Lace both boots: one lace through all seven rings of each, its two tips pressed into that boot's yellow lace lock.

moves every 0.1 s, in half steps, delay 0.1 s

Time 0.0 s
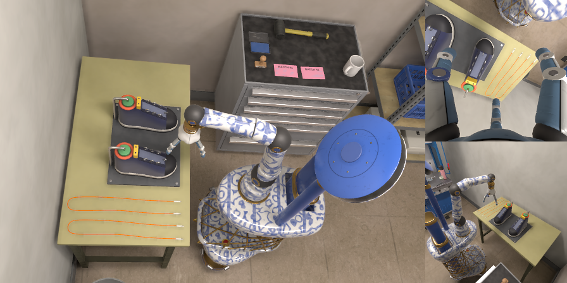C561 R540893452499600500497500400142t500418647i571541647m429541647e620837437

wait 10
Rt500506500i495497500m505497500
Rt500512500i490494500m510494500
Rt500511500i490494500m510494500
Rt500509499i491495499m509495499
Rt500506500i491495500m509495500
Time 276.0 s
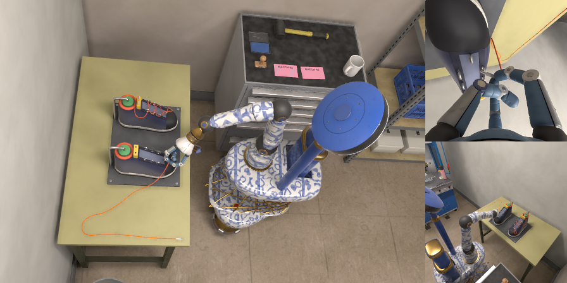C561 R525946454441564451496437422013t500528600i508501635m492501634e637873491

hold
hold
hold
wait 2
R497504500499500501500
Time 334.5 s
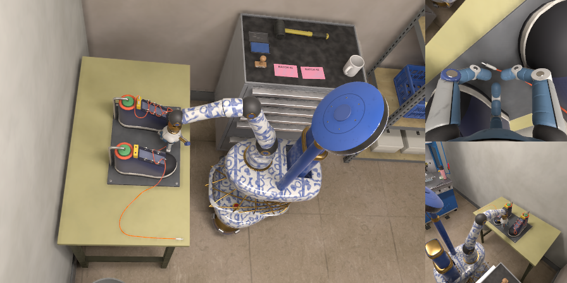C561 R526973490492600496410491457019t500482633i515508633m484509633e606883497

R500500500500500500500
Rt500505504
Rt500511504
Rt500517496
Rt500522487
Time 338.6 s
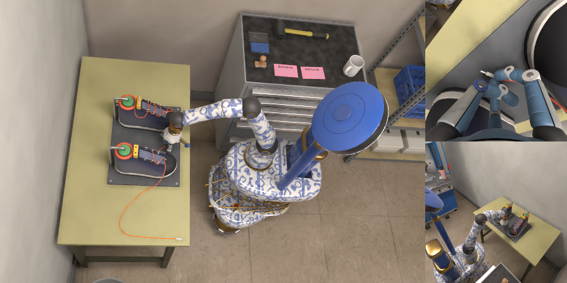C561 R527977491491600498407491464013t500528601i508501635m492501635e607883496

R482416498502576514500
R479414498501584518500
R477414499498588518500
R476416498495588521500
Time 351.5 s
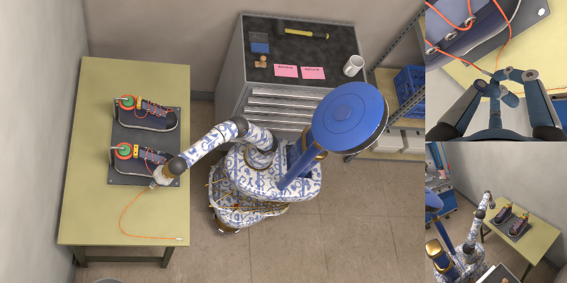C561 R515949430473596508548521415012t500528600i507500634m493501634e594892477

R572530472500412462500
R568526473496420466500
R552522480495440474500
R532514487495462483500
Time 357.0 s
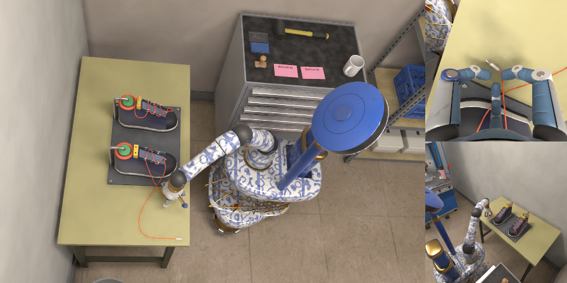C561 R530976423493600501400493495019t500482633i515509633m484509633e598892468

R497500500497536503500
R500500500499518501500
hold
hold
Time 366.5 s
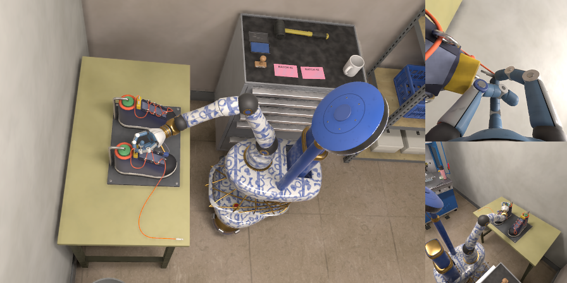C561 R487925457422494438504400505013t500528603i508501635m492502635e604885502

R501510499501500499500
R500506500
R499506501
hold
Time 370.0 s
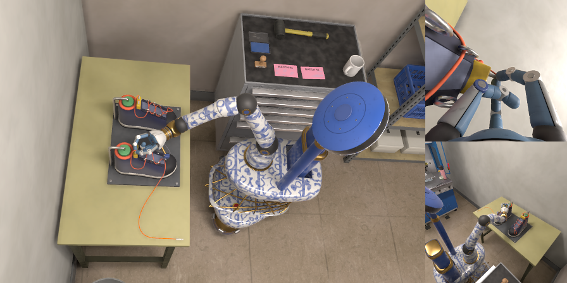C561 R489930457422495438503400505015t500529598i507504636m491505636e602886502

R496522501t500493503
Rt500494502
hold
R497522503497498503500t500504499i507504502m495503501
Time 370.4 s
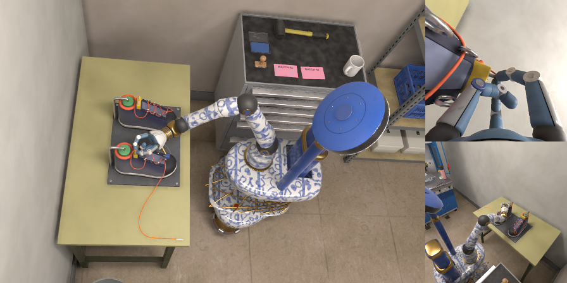C561 R489930457422496438502400504012t500524597i507505636m491505636e603885502

Rt500505496i508504498m492504498
Rt500505495i511506502m489506502
Ri516509507m483509507
Rt500498504i516510507m484510507
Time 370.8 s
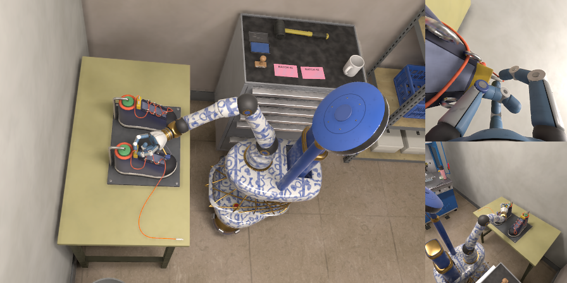C561 R489932457421497438501400504025t500529592i514508636m485509636e603885501

Rt500494510i517510506m483510505
Rt500492514i518510504m482510503
Rt500491515i518510503m482510502
Rt500491515i518510501m482511501
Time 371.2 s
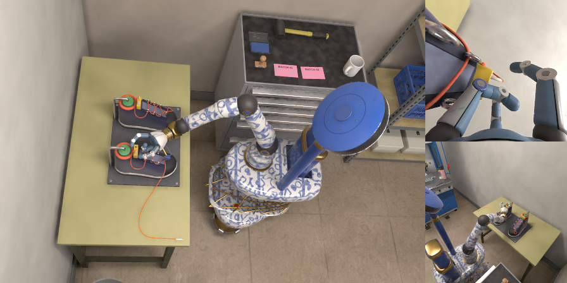C561 R489931456421496438501400505054t500526598i533520644m465520643e603885501

Rt500495511i519511499m482511499
Rt500502504i519511498m481511497
Rt500510494i519511496m481511495
Rt500512488i517510496m484509496
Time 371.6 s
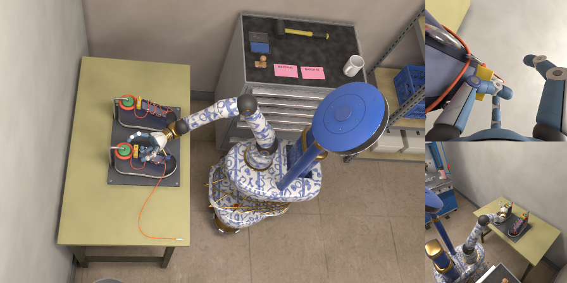C561 R489932456421496439501400505085t500521611i555532645m443533644e603885501

Rt500502494i491494502m511493504
R498500513t500473520i481489504m521488506
R505496517t500452531i481489504
R513488526i486492501m514492501
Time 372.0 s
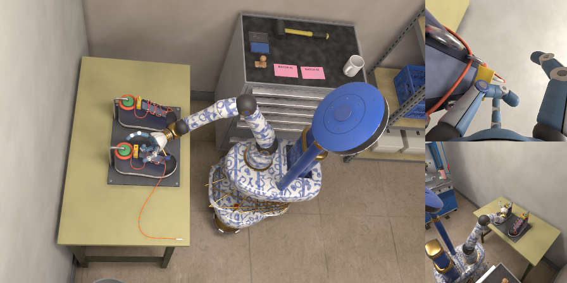C561 R489932456421495439502400506089t500525607i558533645m442533645e602886501

R518478532i489493500m511494500
R518466532i489494500m510494500
R518456532i489494495m510494495
R513462526t500498500i489494491m510494491
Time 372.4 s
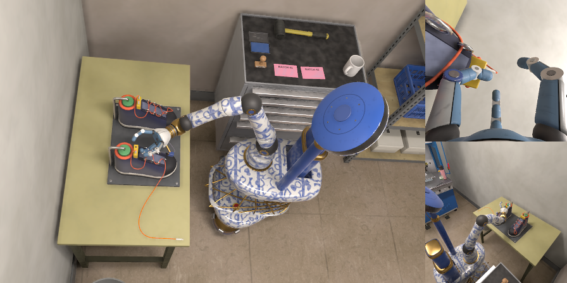C561 R494927460421495438502400507059t500484633i542524646m458524647e608882501

R509476513t500490500i489494487m511494487
R506486503t500490500i490494490m510494490
Ri491494495m510494495
Rt500497500i491495498m510494498
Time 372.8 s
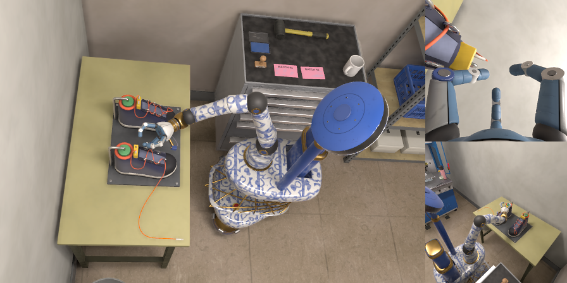C561 R496921464422494438503400506043t500476633i528516634m472516634e613880501

Rt500501500i490494500m510494500
Rt500505500i495497500m505497500
Rt500506500i496497500m505497500
Rt500504500i498499500
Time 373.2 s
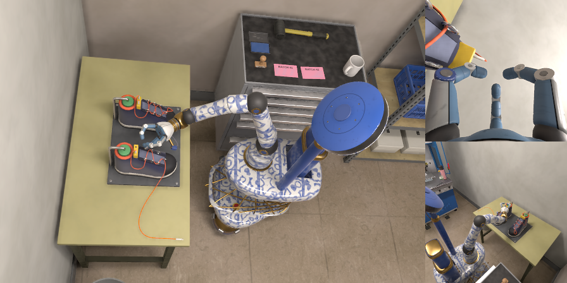C561 R496921464422494438503400506027t500475633i518510633m482510633e613880501

Rt500503500i498499500
Rt500504500
R505504493502500496500t500503498i494497497m505497497
R511510479503500489500t500500499i499499499m501500499
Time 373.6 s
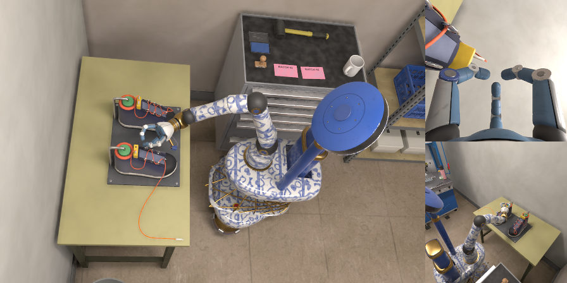C561 R496921464422494437503400506020t500480633i516509633m485509633e613880501

R522518456507502478500t500501500i501500500m499501500
R533528432511502465500i502501501
R542534413515502457500t500501501m498501501
R545540404515504451500
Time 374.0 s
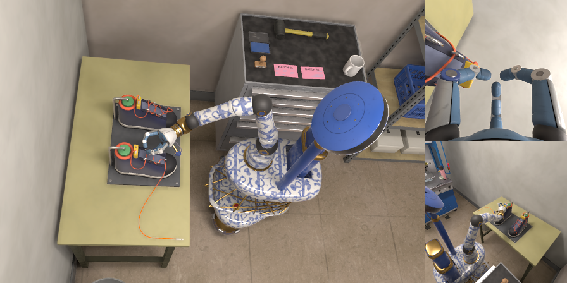C561 R500925454422510438487401501018t500482632i515508632m486509632e619877497

R542538413515508454500
R536530429514508462500
R531524439513506469500
R527524440511506471500
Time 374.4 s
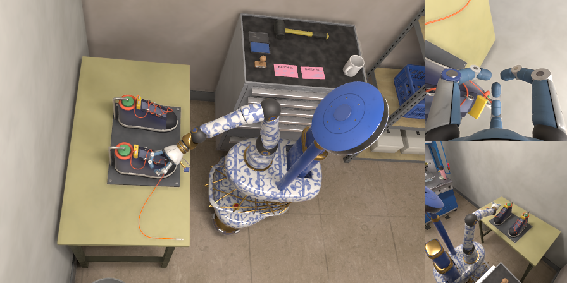C561 R509934436428541444455411493018t500482633i515508632m485509632e626875491

R524524443510506472500
R524524446508508473500
R525524447510508472500
R533530435514510468500
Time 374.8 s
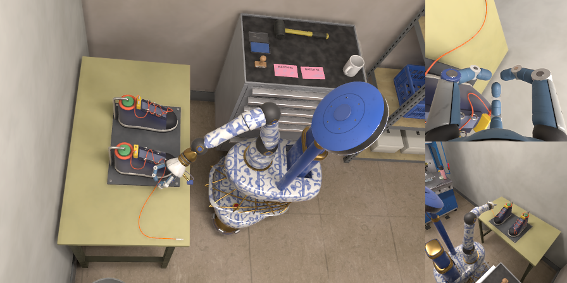C561 R515940423436559451438423489018t500482633i515508632m485509633e625876486

R538538417519514461500
R542542404520518457500
R544544403523520457500
R542542401523522457500
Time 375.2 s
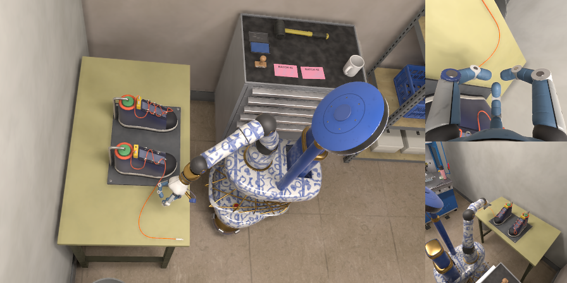C561 R523948406451580464418445488018t500482633i515508632m485509633e619879472

R544544400524522459500
R541544405524520461500
R536544410523518466500
R532548425520516471500
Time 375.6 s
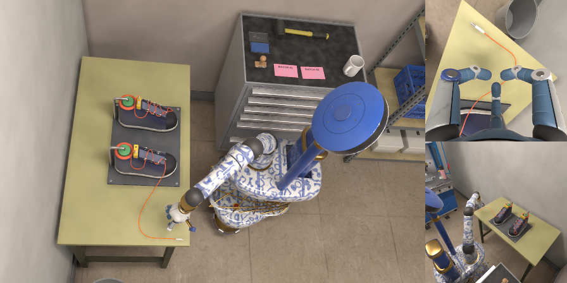C561 R533958385475596487404474495018t500482633i515508632m485509633e608895449

R524558446514512479500
R514556468508508488500
R506546486
R501528499
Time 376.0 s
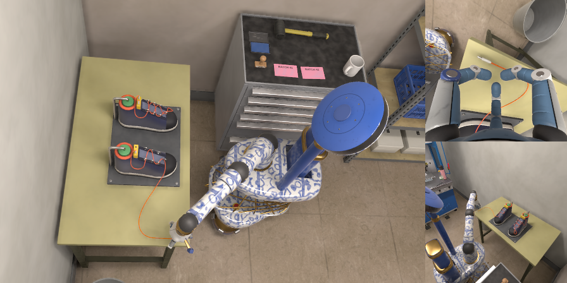C561 R539970373491600501400490502018t500482633i515508632m485509633e598918434

R500510503499500499500
hold
hold
hold
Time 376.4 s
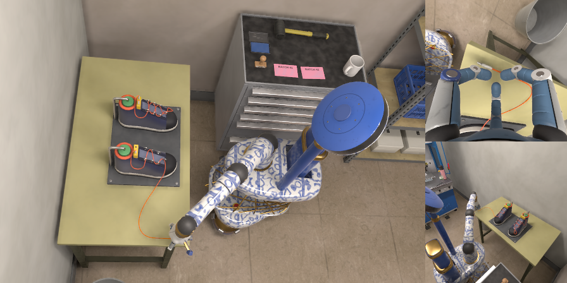C561 R540974373492600501400492502018t500482633i515508632m485509633e598919433

Rt500510505
Rt500513502
Rt500519492
Rt500522486
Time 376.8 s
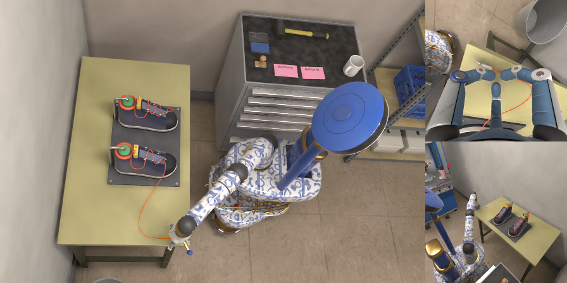C561 R540974373492600500400492502012t500492636i515508632m485509633e598918434

Rt500521484
Rt500518482
Rt500516481
Rt500513483
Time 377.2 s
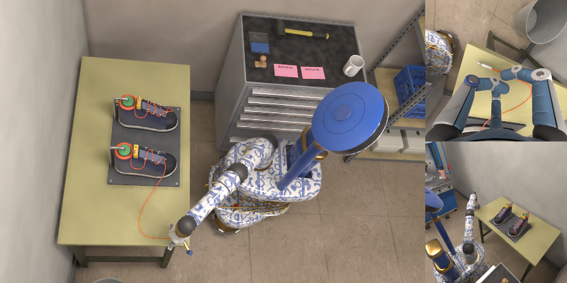C561 R540974373492600500400492502018t500518615i515508632m485509633e598918434

hold
hold
R504506502
R508514503
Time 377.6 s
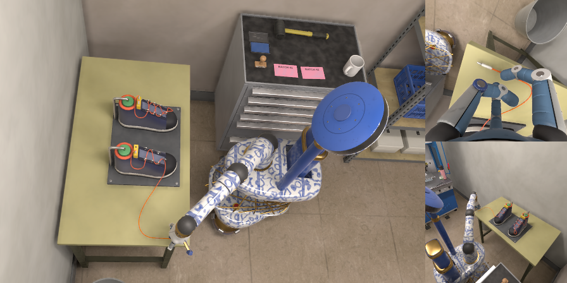C561 R540974373492600500400492502025t500528602i515508632m485509633e598918434

R512524508t500500501
R515532511
R514532509
R507528505
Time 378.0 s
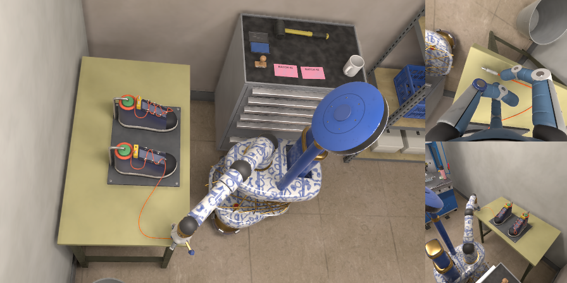C561 R542980374492600500400492502026t500528602i515508632m485509633e601914435

R501518501
R501512501t500500498
hold
hold
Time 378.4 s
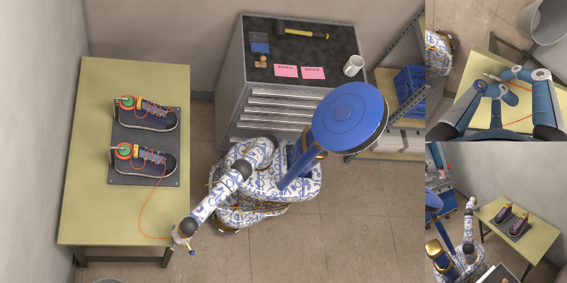C561 R543984375492600500400492503025t500528601i515508632m485509633e601913435

hold
Ri492496502m508495502
Rt500500501i491495500m509495500
Ri491495499m509495499
Rt500500502i490494497m510494498
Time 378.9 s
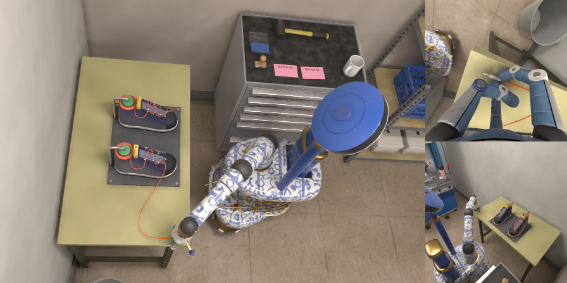C561 R543984375492600500400492502018t500528601i510506634m490506634e601912435

Ri490495496m510495497
Ri489496496
Rt500500499m510498496
Rt500500497
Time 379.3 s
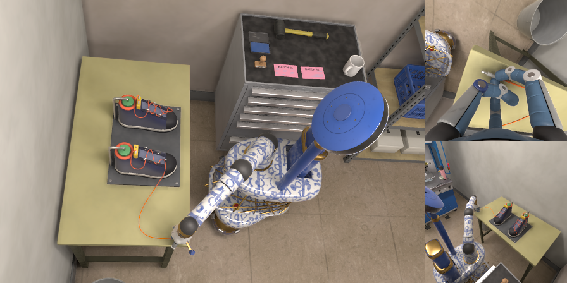C561 R543983375491600500400491503013t500528603i508502635m492502635e601912435

Rt500500498i489498494
hold
hold
R501496501500498500500
R498484507500496500500
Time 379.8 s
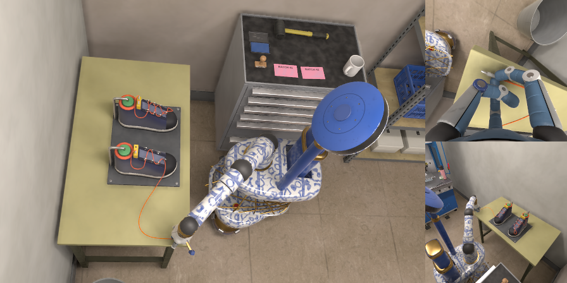C561 R543983375492600500400492502013t500528600i508502635m492502636e601912435

R492464527500488503500
R485448552501480504500
R478440577503468503500e513440550
R473440595503460503500
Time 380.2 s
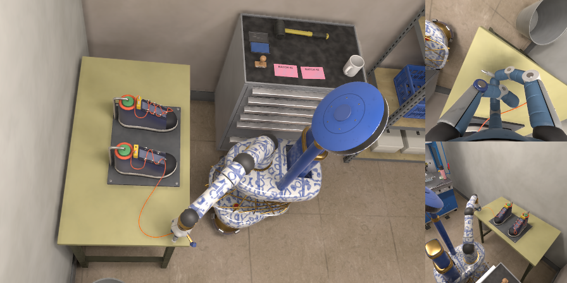C561 R541975383489599499401489490013t500528601i508502636m492501636e603906440

R469440605504458504500
R468440608504456504500
R469440605504456504500
R470440606505456506500
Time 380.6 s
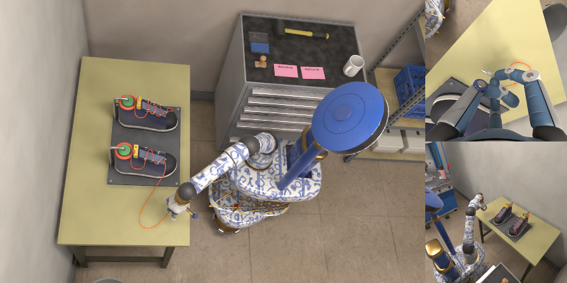C561 R534962406486599497410486459013t500528600i508502636m492501636e606892455

R468442608505456506500
R467444606507456505500
R466448605507458505500
R467454603507458507500
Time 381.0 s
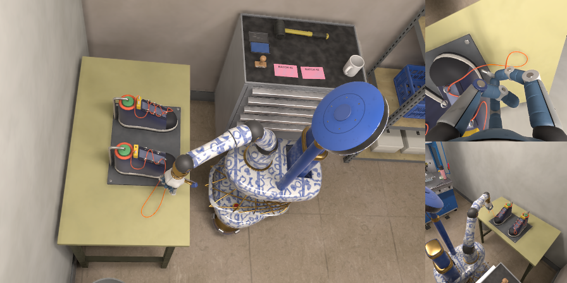C561 R527949429483598496429485431013t500528600i508502636m492501636e608885469

R466458605507456507500
R464462603508456506500
R466468596507456507500
R472476585502456509500
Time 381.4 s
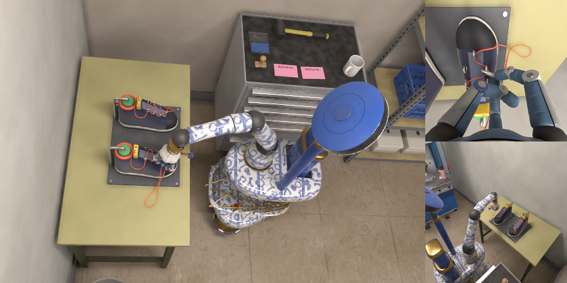C561 R519940452479598494456485411013t500528600i508502636m492501636e609882479

R486496556494454514500
R498516524485454519500
R510528499479456525500
R512536486478458526500
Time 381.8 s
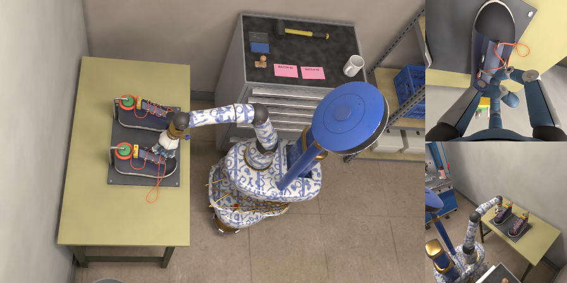C561 R516941461472594479491476403013t500528600i508501636m492501636e613879487

R512530486482468522500
R507520490488480514500
R505508493493490507500
hold
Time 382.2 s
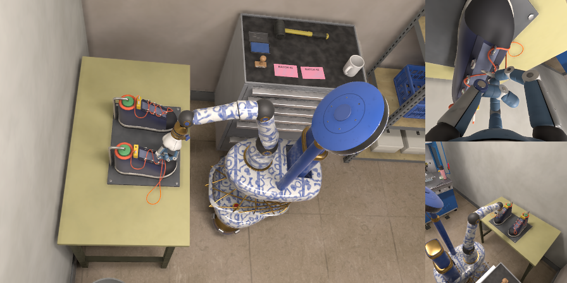C561 R518946458465586462515465408013t500528601i508501636m492501636e619877491

hold
R499504501
R494508503
R491512505501500499500
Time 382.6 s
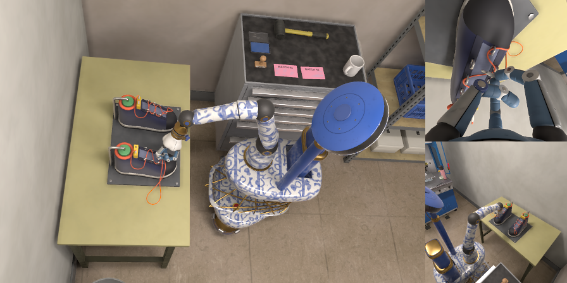C561 R518947458465585461516464408013t500528600i508501636m492501636e619877491

R490514507
R490516509503500500500
R491514511504500499500
R492510512509500498500
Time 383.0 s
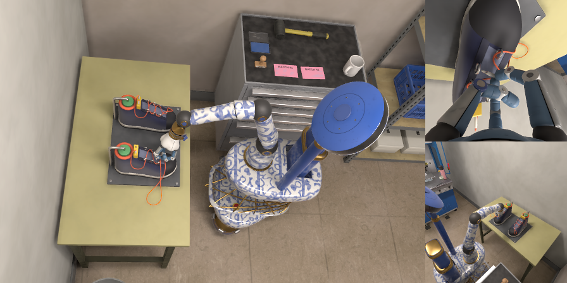C561 R516950460466586463516466407013t500528600i508501636m492501636e616878492

R495510513513500496500
R497510514516502496500
R497508514516502496500
R498506513514502498500
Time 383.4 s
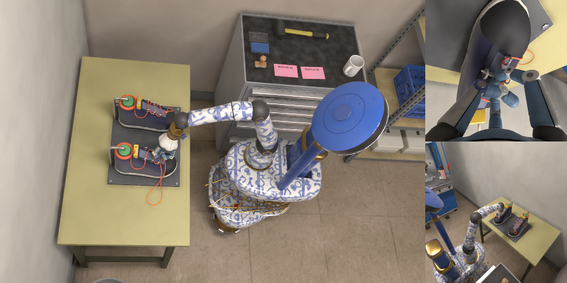C561 R515952463468590471514475404013t500528600i508501636m492501636e614879491

R498506513514502498500
R498504510511502498500
R498502507
R500500503503500500500
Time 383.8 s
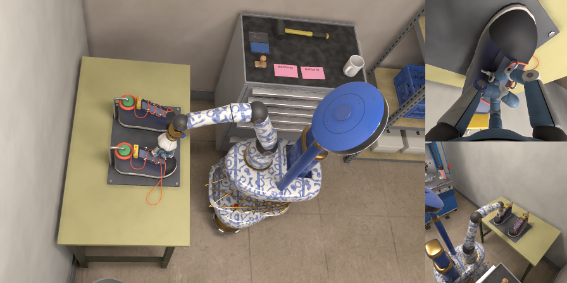C561 R514954466469593480512483402013t500528600i508502636m492502636e613880489

R500500503
hold
hold
Rt500499501i493498496m506499497
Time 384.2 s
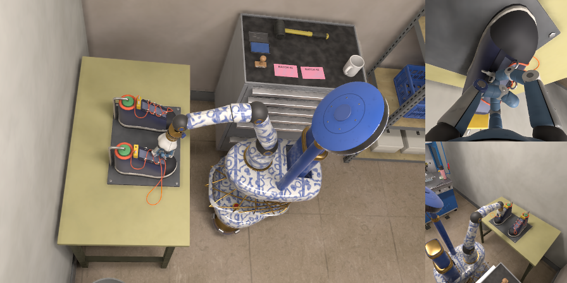C561 R514954466469593481513484402013t500528601i508502636m492502636e613880489

Rt500498501
hold
hold
Rt500500499
Rt500501498i496499497m504499498
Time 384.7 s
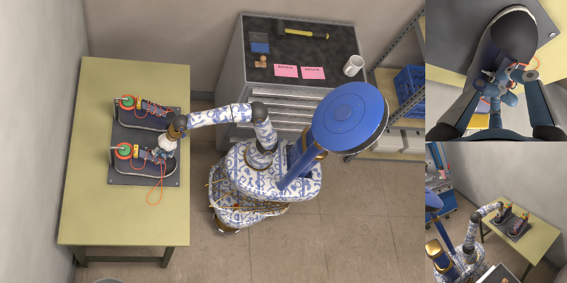C561 R514954466469593481513484402012t500526601i508502636m492502637e613880489

Ri502501500m498501500
Rt500501498
Rt500500499i504502502m496502502
hold
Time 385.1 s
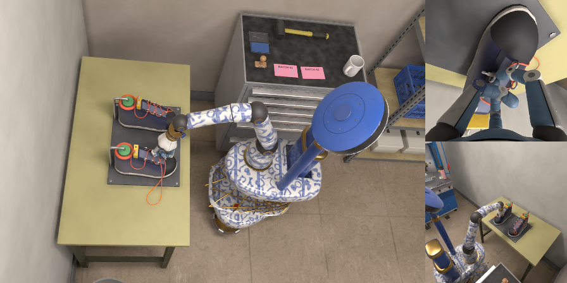C561 R514954466469593481513484402015t500527599i509503636m491503637e613880489

Rt500499500i504502502m497502502
Ri503502502m497502502
Ri503503502m497503502
Rt500500499i503503502m497504502
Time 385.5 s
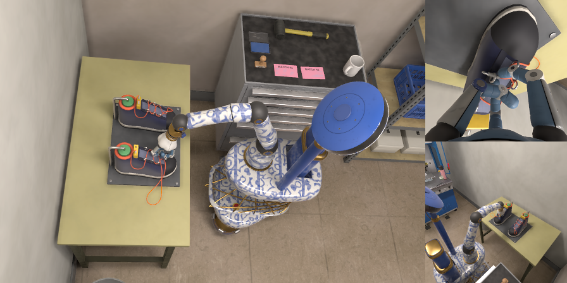C561 R514954466469593481512484402020t500526599i513506639m488505639e612880489

Ri503503502
Rt500500499i504502502m497504502
Ri504502502m497503502
Ri504502502m496502502
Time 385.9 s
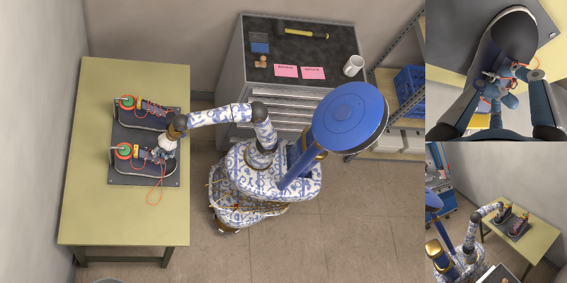C561 R514954466469593480513484402024t500527598i517509641m487508639e613880489

Rt500501501i504502502m495501502
Rt500501502i504502502m495499502
Ri504502502m495499502
Rt500501503i504503502m495499502
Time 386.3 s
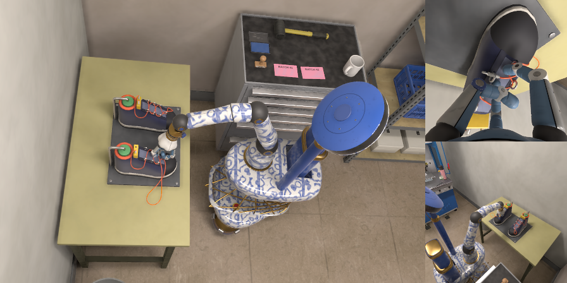C561 R515953466469593480513484402028t500527599i521510643m486508640e613880489

Ri503503501
R503498500t500500501i501501500m498500500
R506494500t500499498i499500500m500501500
R510486499499502499500t500498498i500500501m501501499
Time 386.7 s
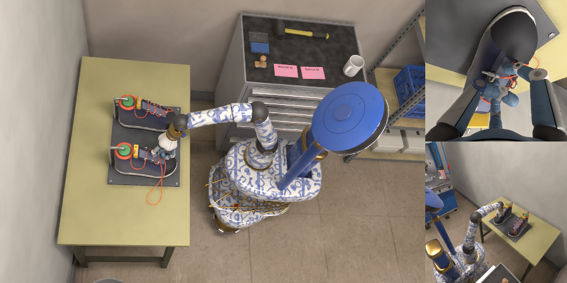C561 R515953466469593480513484402031t500528601i522511644m484507640e613879489

R514476501499506499500t500486512i508505502m498503497
R513474502493522498500t500472524i513509503m497503495
R511480503486542494500t500469524i513509502m498501495
R507488505479562492500t500473518i509507501m500500496
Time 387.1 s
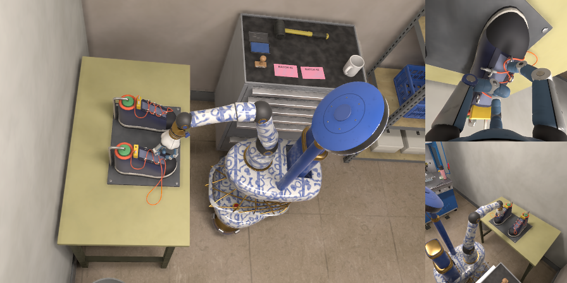C561 R518949466468593480500479402026t500509617i530516646m483510636e616878489

R504494504472576490500t500482509i504503499m502499497
R501496504469584490500t500489506i501501498
R501496504468586489500t500493504i499499496
R503496503467584487500t500496503i498499495
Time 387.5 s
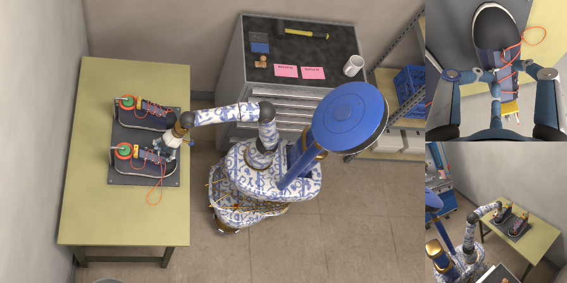C561 R518947467463591481446462425033t500486631i535520645m484509633e620877489

R500498506465584489500i497499495
R500502506464584490500t500499500i497499495
R500502506464584490500i497498495
R501504504462584488500i497498495
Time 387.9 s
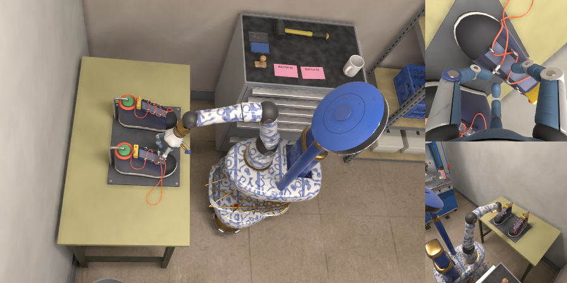C561 R518947468459589481412456484032t500483633i532519639m484509633e623876488

R500504506461584490500i497498494
R500504506458582490500i497498496
R500502506458582490500i496498498
R500504506458582490500i496498499
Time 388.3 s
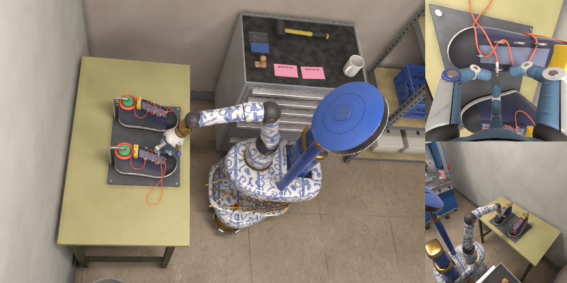C561 R518948470454587481420469552029t500483632i528516633m484509633e625875488

R500504506458580490500i496497500
R501504504457578491500i496497500
R501502504457574491500i496497500
R501502504466558493500i496498500
